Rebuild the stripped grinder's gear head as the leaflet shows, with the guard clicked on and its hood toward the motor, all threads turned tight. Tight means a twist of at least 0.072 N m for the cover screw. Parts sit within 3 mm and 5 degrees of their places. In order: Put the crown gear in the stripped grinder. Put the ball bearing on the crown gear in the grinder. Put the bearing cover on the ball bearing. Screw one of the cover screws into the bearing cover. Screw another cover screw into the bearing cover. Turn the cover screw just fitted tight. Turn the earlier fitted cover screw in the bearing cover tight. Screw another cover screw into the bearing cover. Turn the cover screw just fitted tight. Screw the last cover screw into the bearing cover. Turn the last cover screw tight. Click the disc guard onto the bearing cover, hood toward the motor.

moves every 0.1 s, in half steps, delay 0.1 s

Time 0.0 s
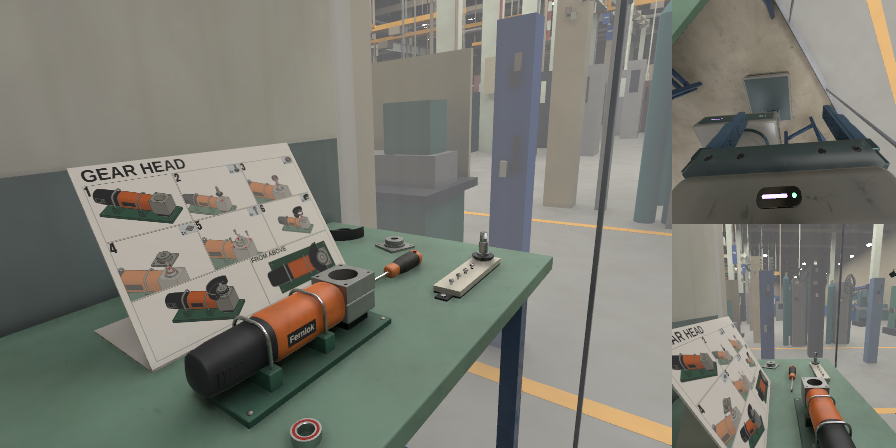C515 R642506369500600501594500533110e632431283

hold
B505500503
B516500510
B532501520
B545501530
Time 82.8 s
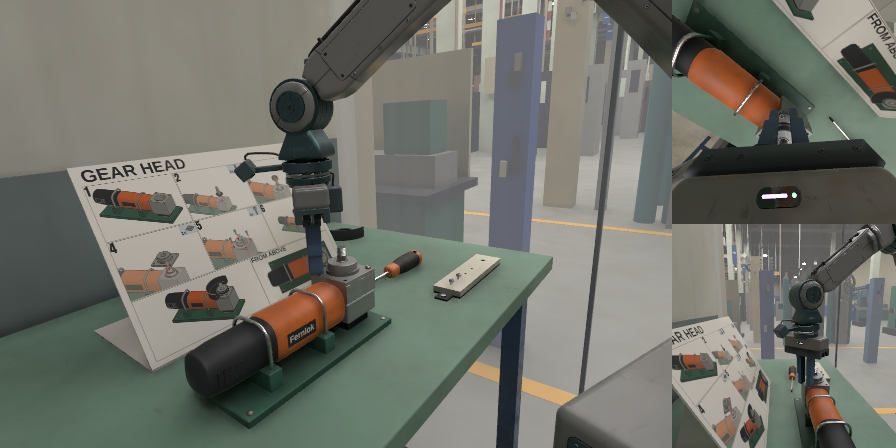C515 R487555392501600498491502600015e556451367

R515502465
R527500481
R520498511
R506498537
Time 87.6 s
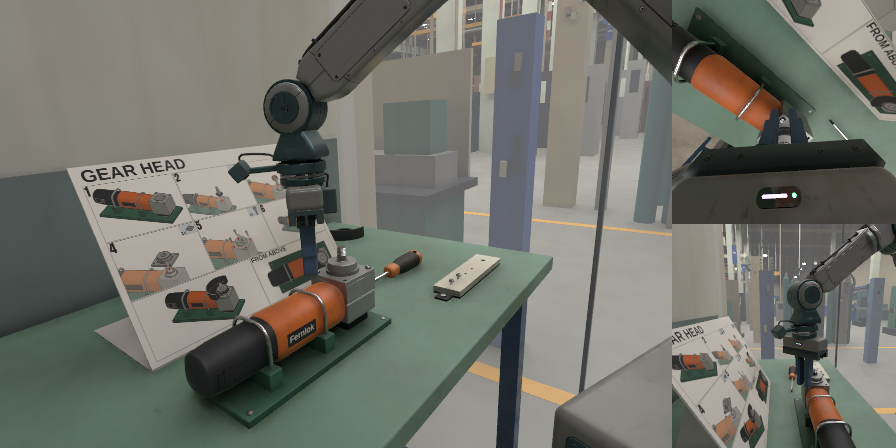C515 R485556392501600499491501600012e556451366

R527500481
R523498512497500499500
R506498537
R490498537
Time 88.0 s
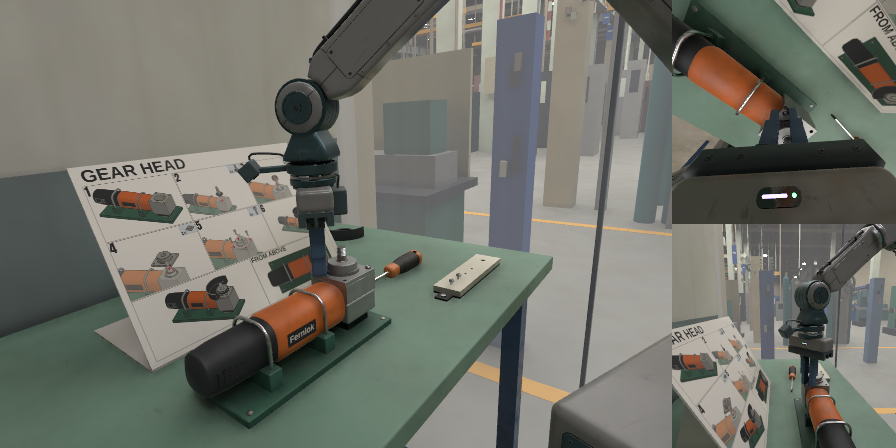C515 R489556391499600501493499600012e558449365

R481498526
R484500523
R494500525
R498498525503502503507
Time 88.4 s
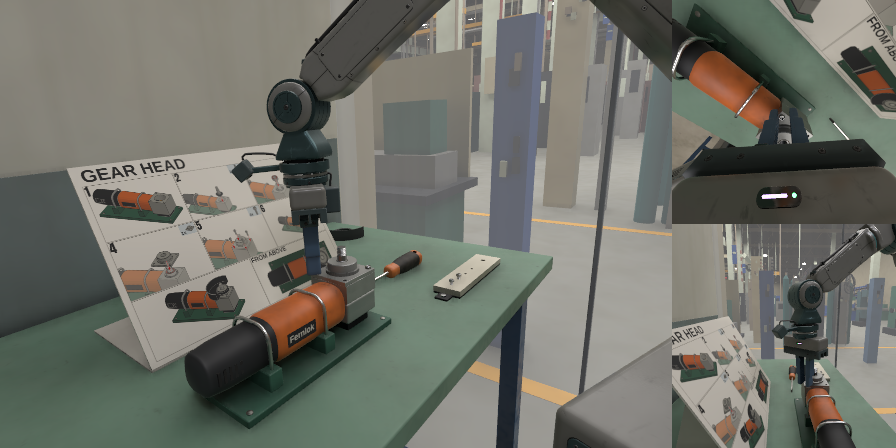C515 R487556392501600498491502600015e556451367

hold
hold
R499498527507500501500
R499498527
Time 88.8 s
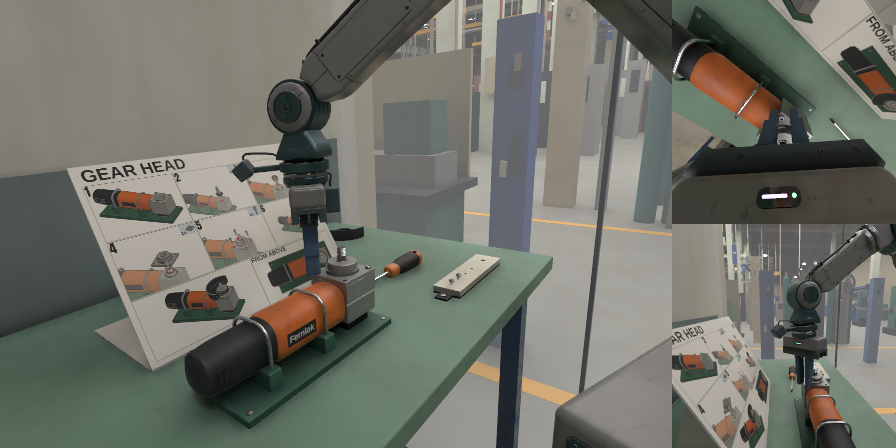C515 R487556393501600497492503600016e556451368

hold
R499498527
hold
R497500508
R496500476
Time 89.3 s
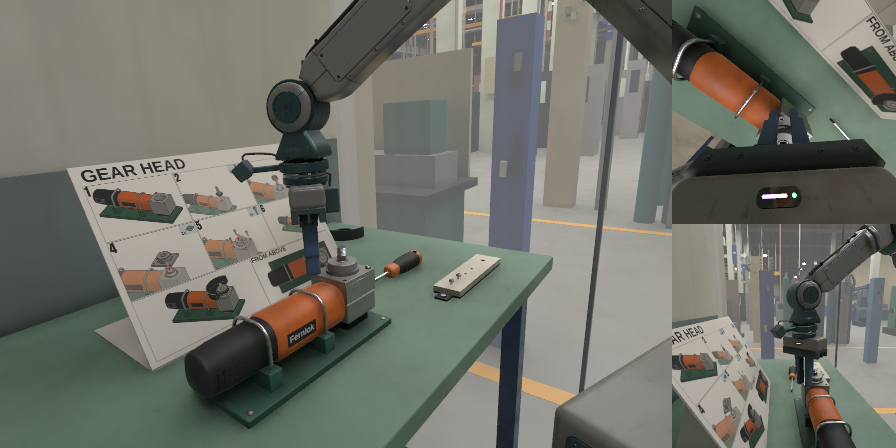C515 R487556393501600497492503600016e556451368

R503502463
R517502470
R523500497
R514500527497498499500
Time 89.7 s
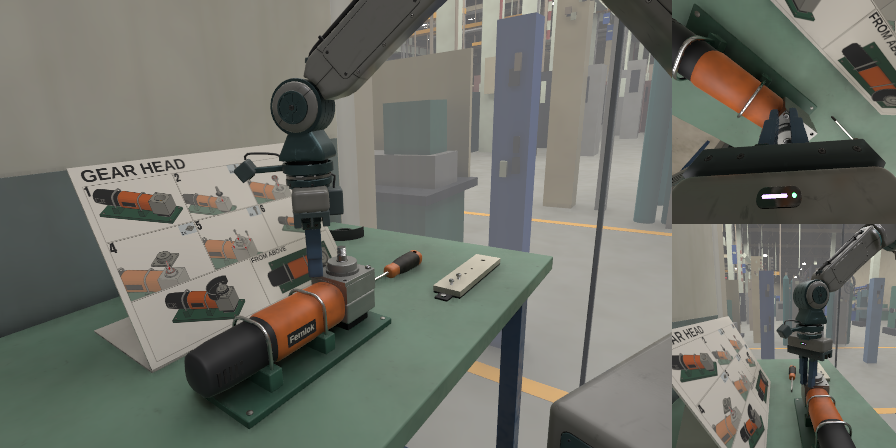C515 R488556391499600501493498600015e557449364

R493498538
R478498529497500499500
R476500506
R490502474503502501500
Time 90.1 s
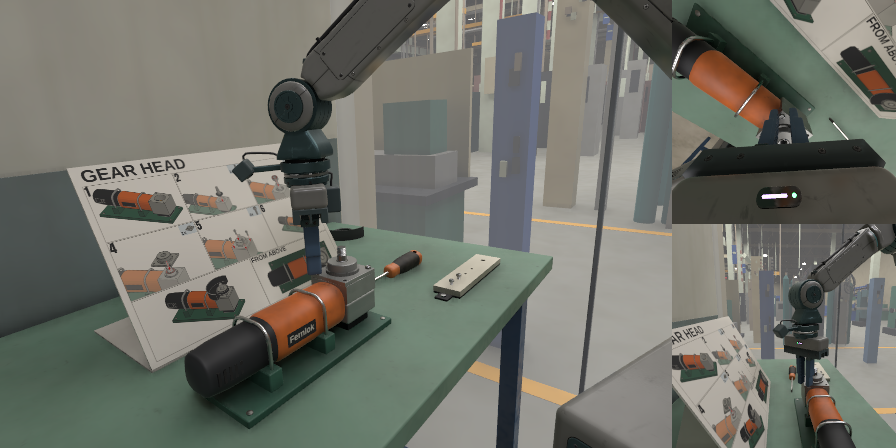C515 R486555392501600499491501600015e556451367

R510502463
R525500473
R524500496
R512498527
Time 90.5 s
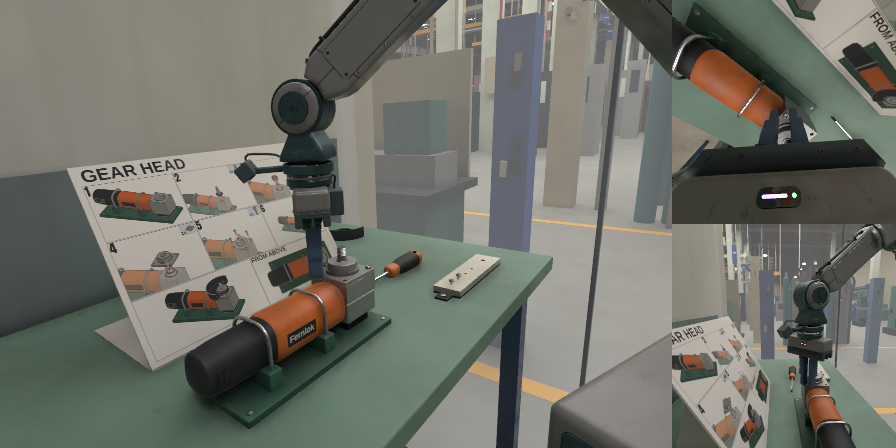C515 R488556391499600501492499600015e557449364

R495498537
R484498529
R483498525
R491500524
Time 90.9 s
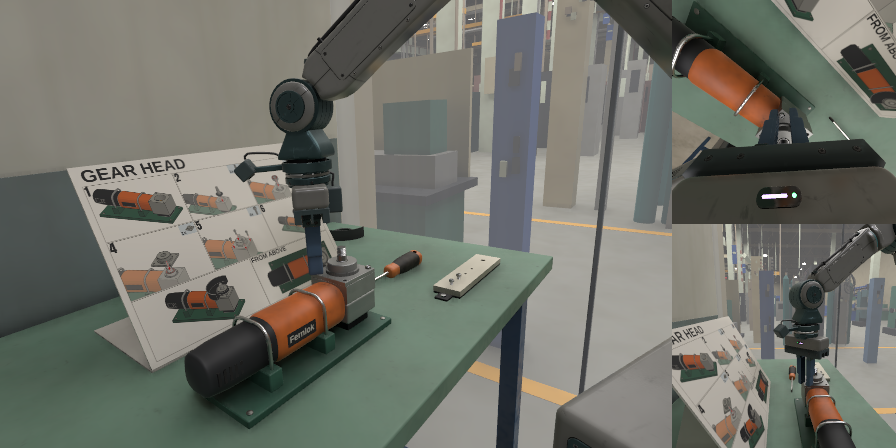C515 R487555392501600499491501600015e557451367

R498500525
R501500526505502502506
R501500526505502502500
hold
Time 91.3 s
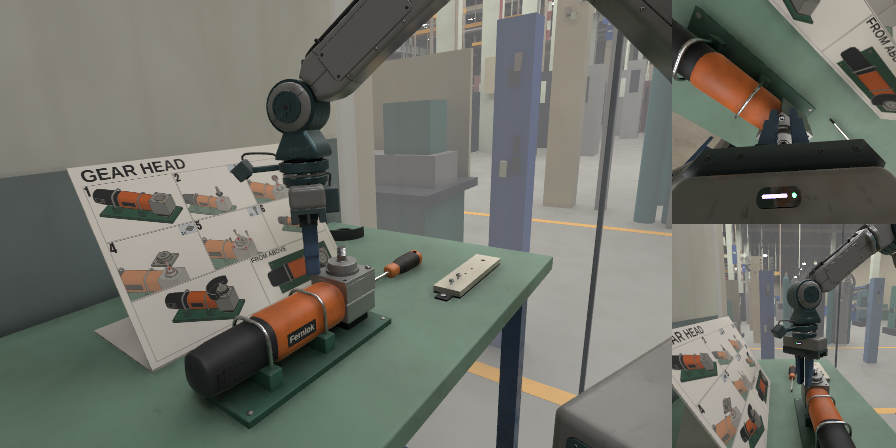C515 R486556392501600497492503600015e556451368

hold
R498500495
R499502468
R510502465
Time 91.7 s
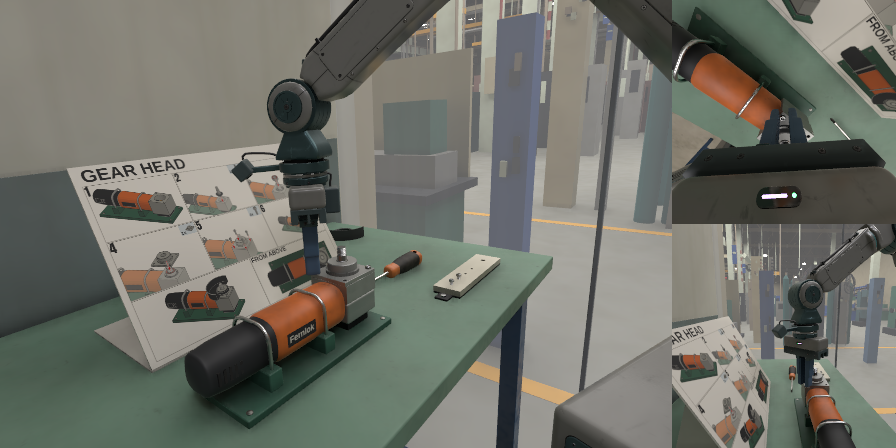C515 R486556392500600499493501600012e556451367

R522500481
R517498510495498498500
R503498536495498498500
R486498537
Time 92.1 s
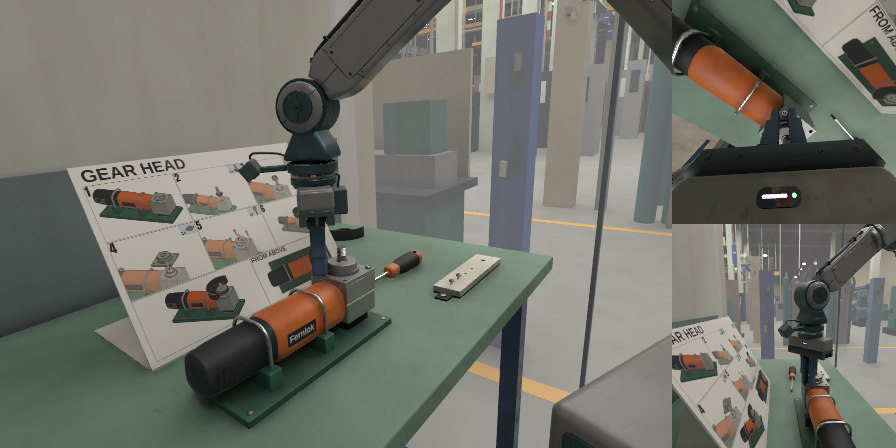C515 R489556392499600500492500600012e558449365

R474498520
R481502491
R498502466
R519502465503502501500
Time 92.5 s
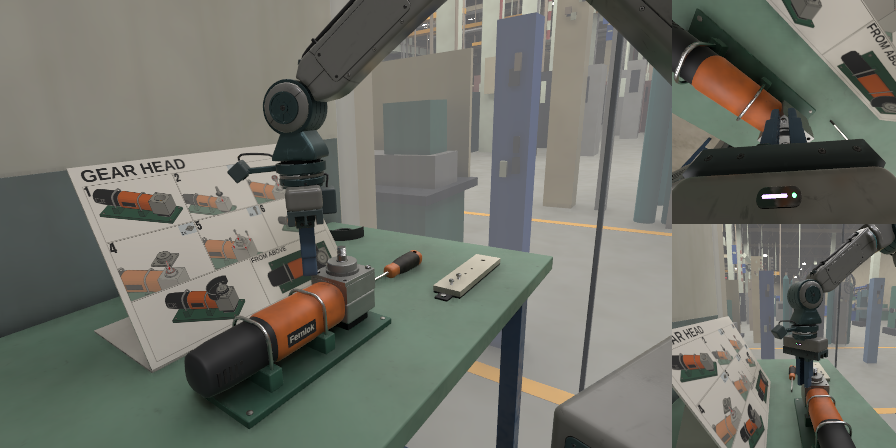C515 R485556391500600499491501600012e556451366

R529500481
R522498510
R505498535
R490498537497498499500
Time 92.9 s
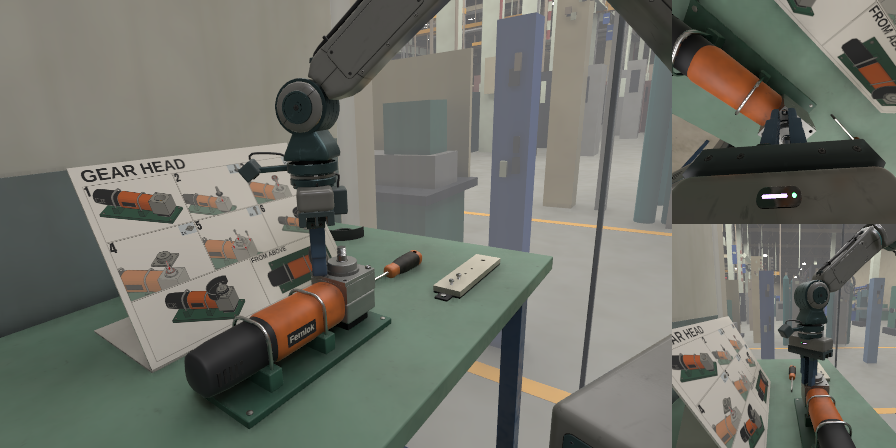C515 R489556392499600501492499600012e558448365

R481498526
R484500523503502501500
R492500526
R498500525503502503507
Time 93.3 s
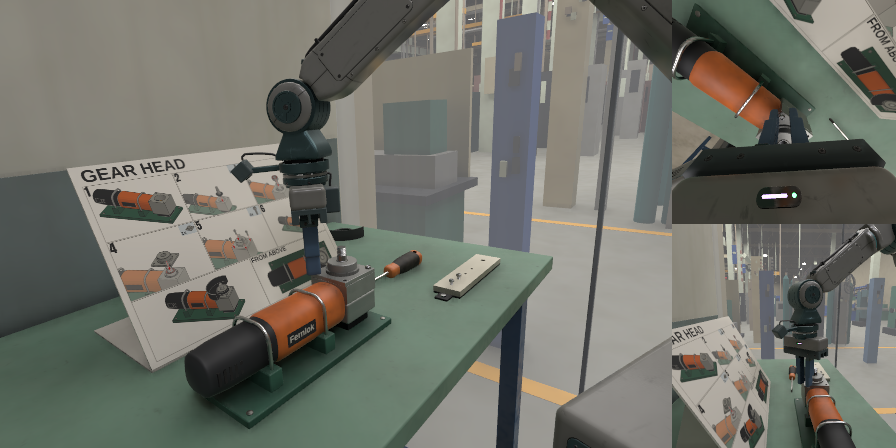C515 R487556392501600498491502600015e556451367

hold
hold
hold
hold
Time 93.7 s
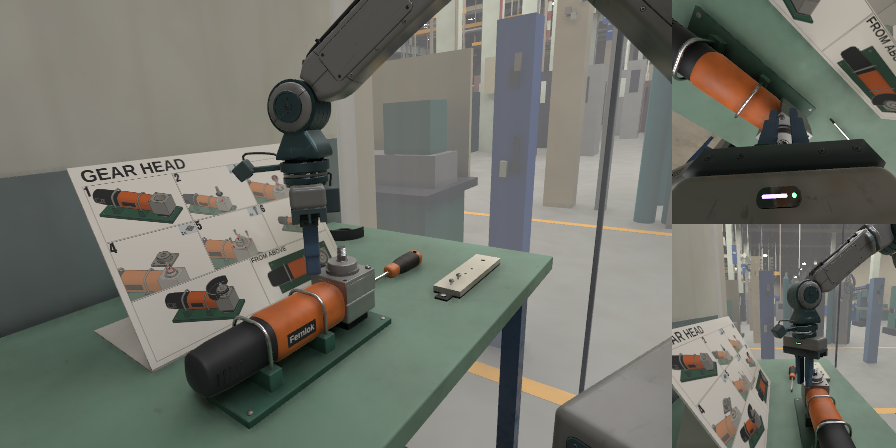C515 R487556393500600497492503600016e556451368

R499500512
R501500497507498501500
R502500495505486502500
R503500497503466501500
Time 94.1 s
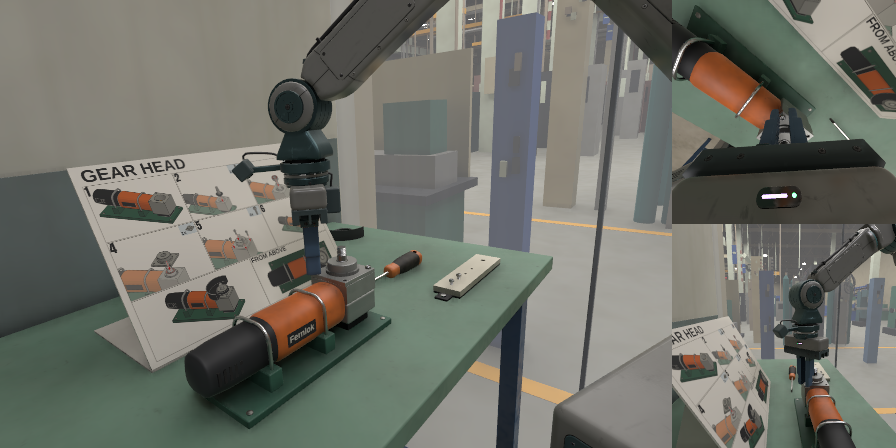C515 R487556392500600499491501600012e557450367

R504500498500438500510
R501500497500422500500
R500500496500444500495
hold
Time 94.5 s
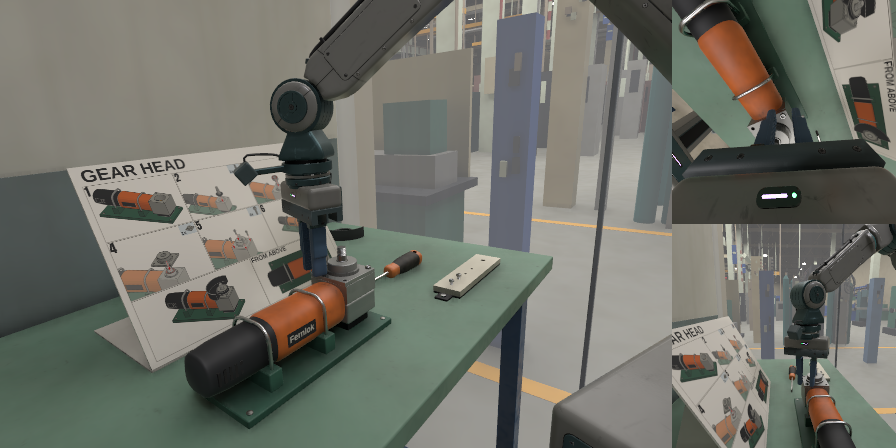C515 R487556392500600500449500586022e558450369

hold
R501500502500500500488
hold
R501500502500506500500
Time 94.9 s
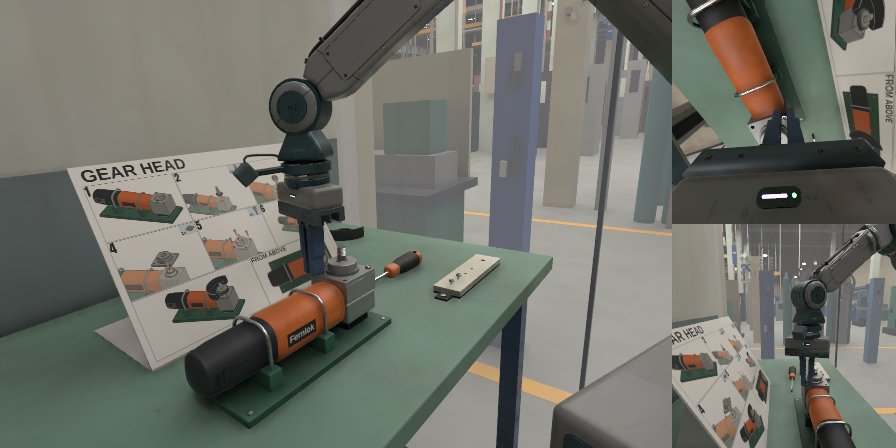C515 R487556391500600500446500584007e559450369

R502500504500530500500
R502500504500554500500
R502500504502566499500
R502500504501568497500
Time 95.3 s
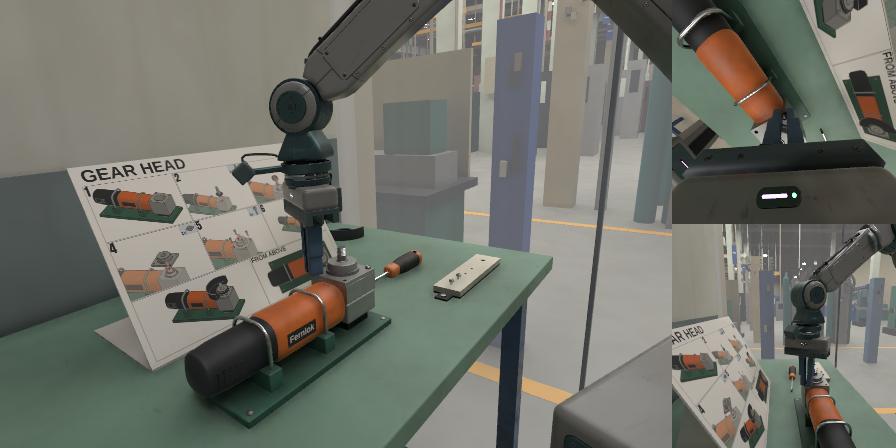C515 R487556391499600500469500595007e558450368

R502500504499570498500
R502500504500566500510
R501500502500542500504
R499500498500508500500
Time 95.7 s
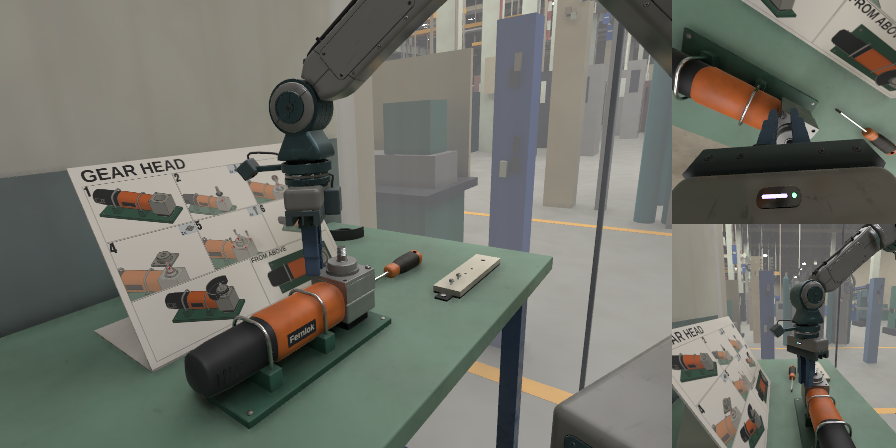C515 R487556392500600500516500599018e556450364

R499500498500456500500
R501500497500412500500
R501500497500390500500
R503500497501394502500
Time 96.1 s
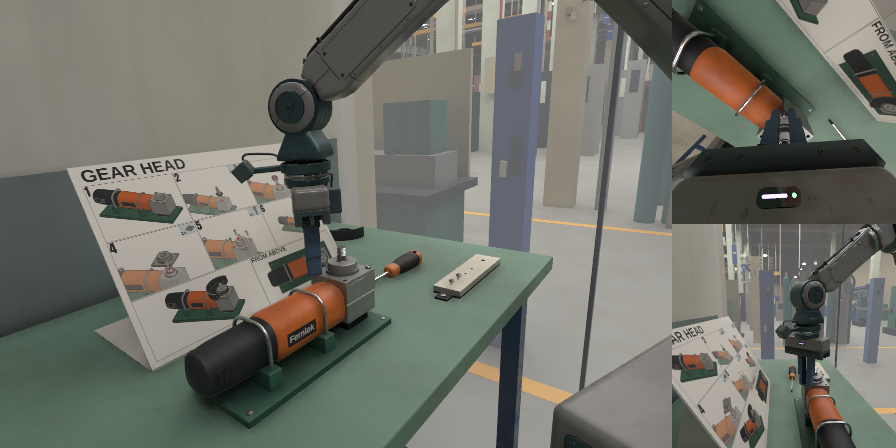C515 R487556392500600500477500597012e557450366

R501500497501432502500
R502498499500474500500
hold
R500500500
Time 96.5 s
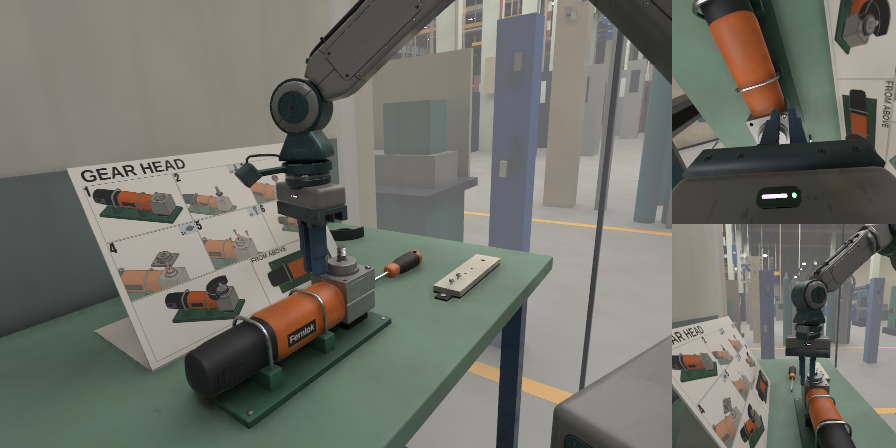C515 R487556391500600500440500580012e559451370

R500500500500502500500
R498500501500504500500
R498500501500508500500
R500500500500510500500
R500500500500510500500
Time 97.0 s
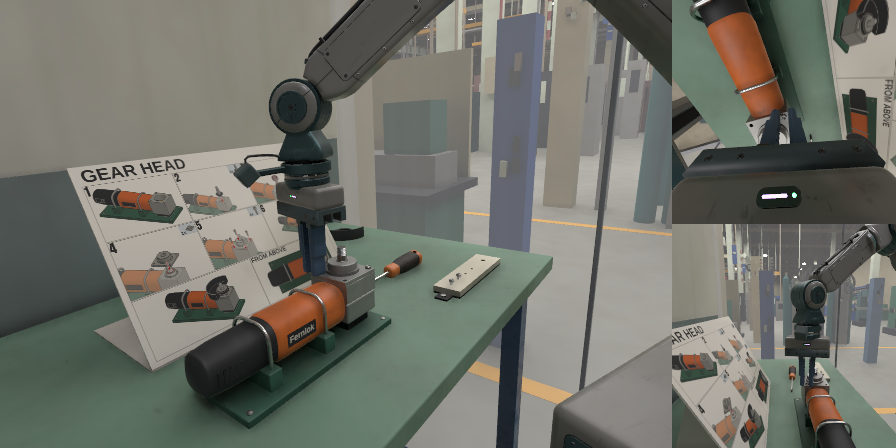C515 R487556391500600500442500582012e559451369

hold
hold
hold
R500500500500500500488
hold
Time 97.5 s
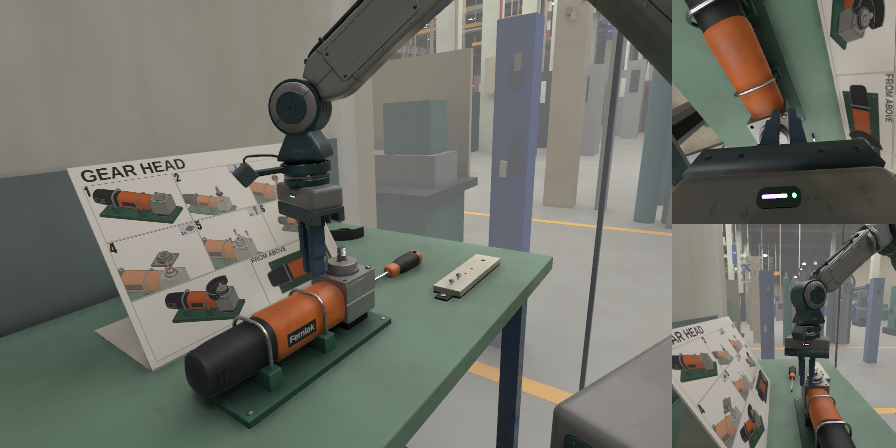C515 R487556391500600500446500584012e558451369

hold
R500500500
R500500500500510500500
R500500500500524500500
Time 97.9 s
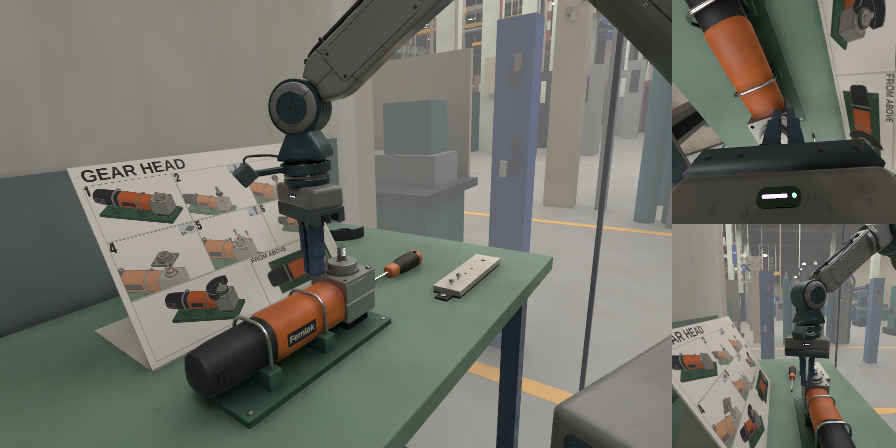C515 R487556391500600500446500584008e558451369

R500500500500498500500
hold
R500500500500492500500
hold
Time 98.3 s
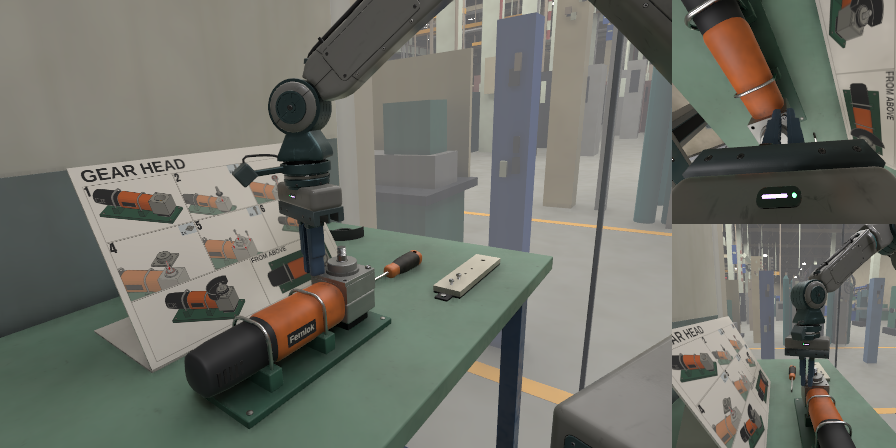C515 R487556391500600500448500585008e558451369

hold
R501500502500516500500
R501500502500530500500
R500500500500500500500
hold
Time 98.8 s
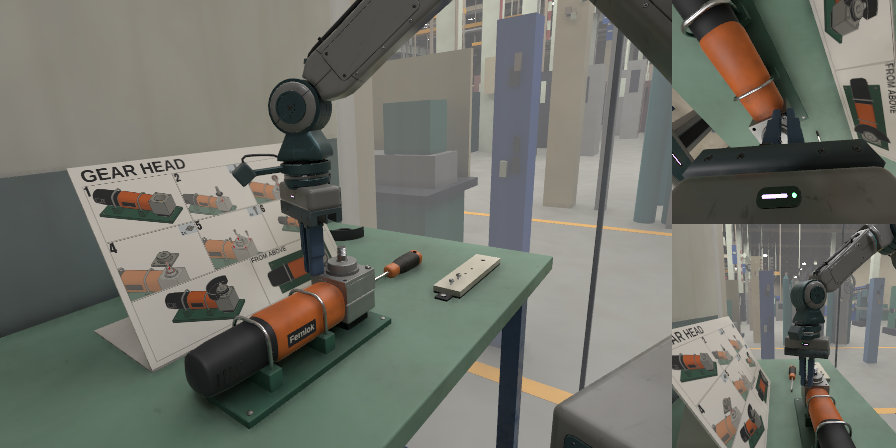C515 R487556391500600500457500590008e558450368

hold
hold
hold
R500500500500504500500
R500500500500524500500
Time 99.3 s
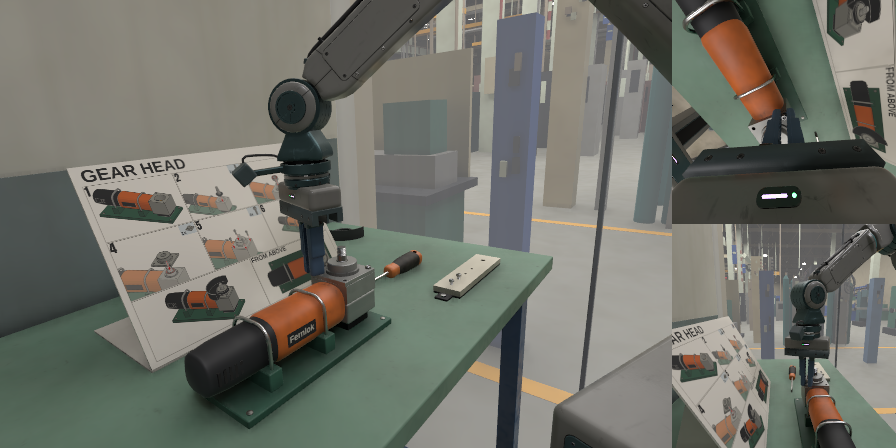C515 R487556391500600500451500587008e558451369

R501500502500546500500
R501500502500556500500
R501500502500558500500
R501500502500558500500
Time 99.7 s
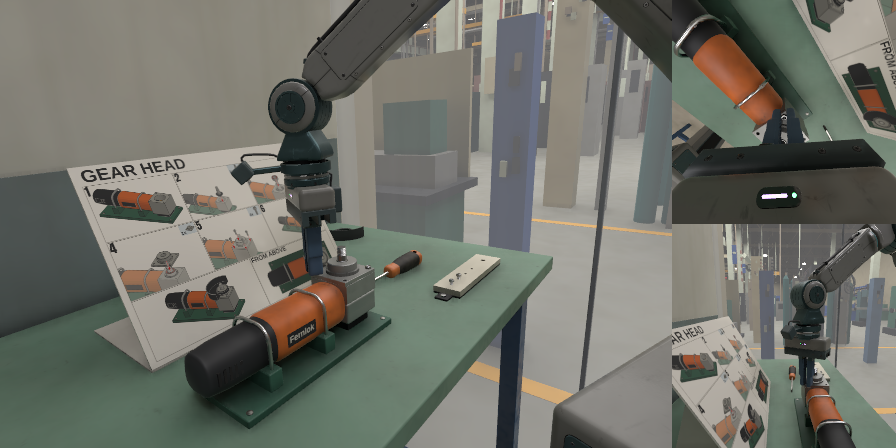C515 R487556391500600500476500597007e557450367

R501500502500558500500
R501500502500558500500
R501500502500558500500
R501500502500558500500
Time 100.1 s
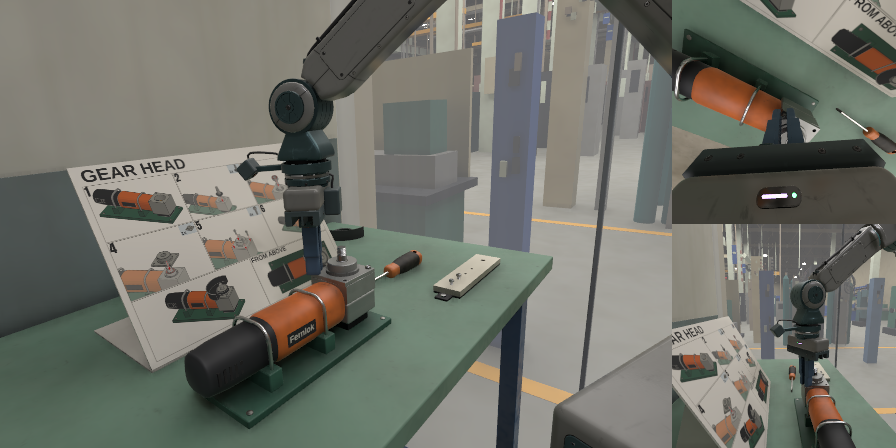C515 R487556392500600500518500598007e556450364

R501500502500554500500
R501500502500536500500
hold
hold
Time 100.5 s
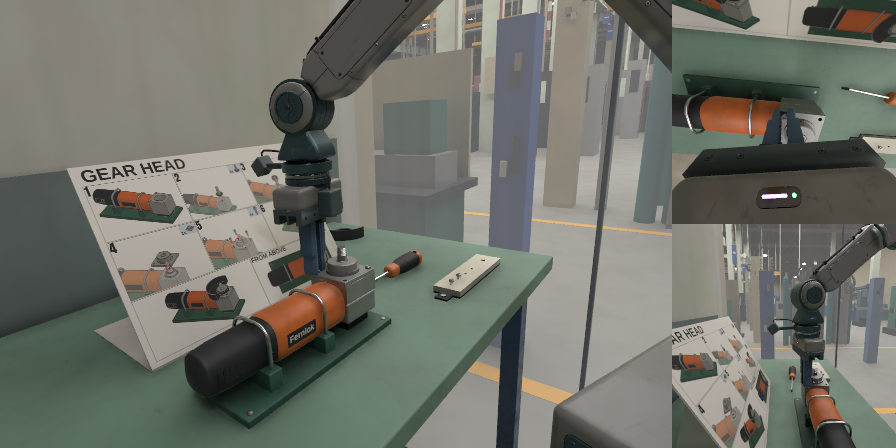C515 R487556392500600500551500586007e555449361

hold
R501500502500500500510
R501500502500500500506
hold
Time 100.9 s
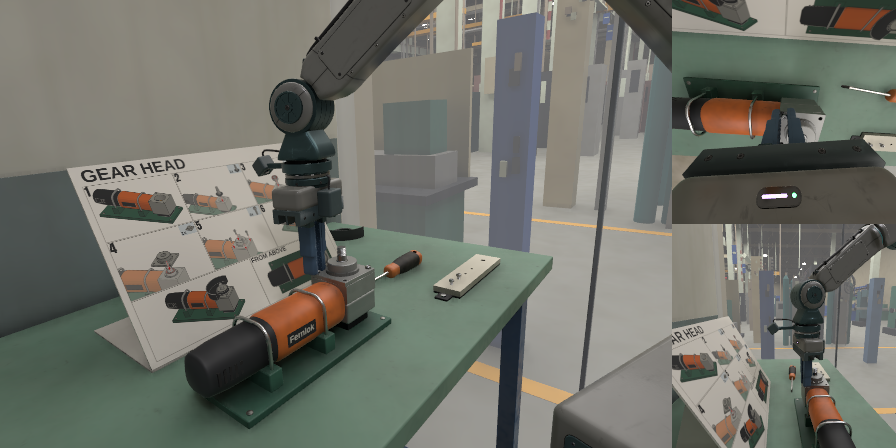C515 R487556392500600500552500585017e554449361

R500500500
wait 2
R500488500
R500474500
R500448500500506500500
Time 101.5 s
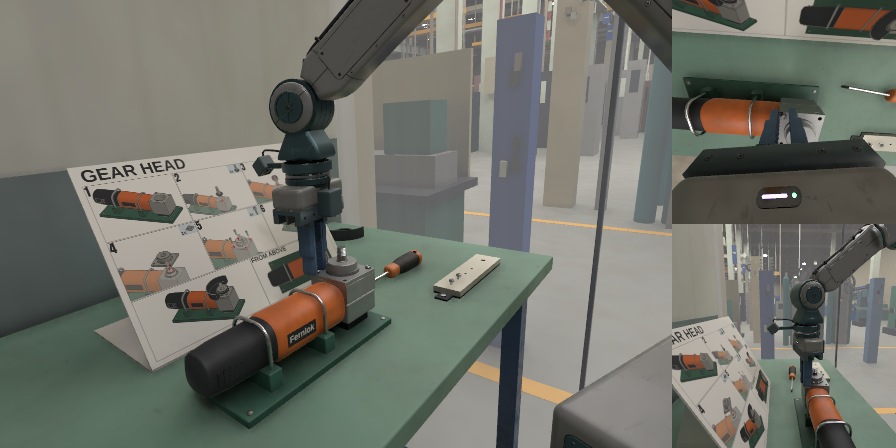C515 R487555392500600500552500585013e555449361

R508434503500512500503
R525438511500516500500
R549458522500518500505
R571490532500520500500
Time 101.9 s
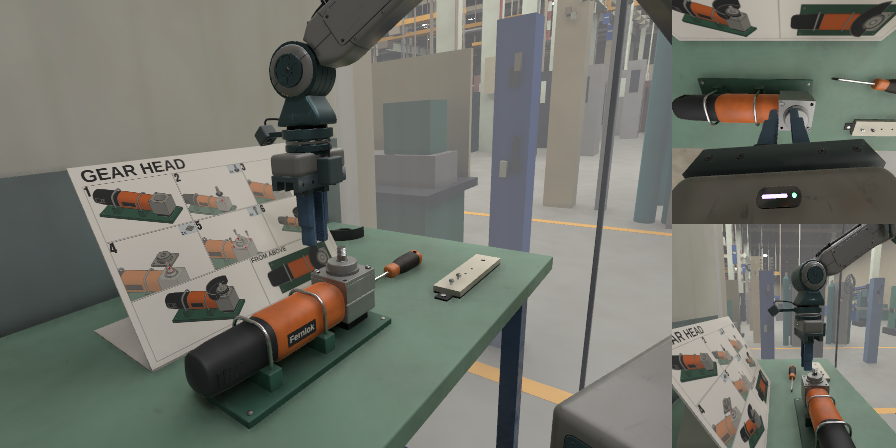C515 R489543393499600500558500581016e560445358

R584514537499522498503
R592532540499522498500
R592538540500522500500
R592540540500522500500
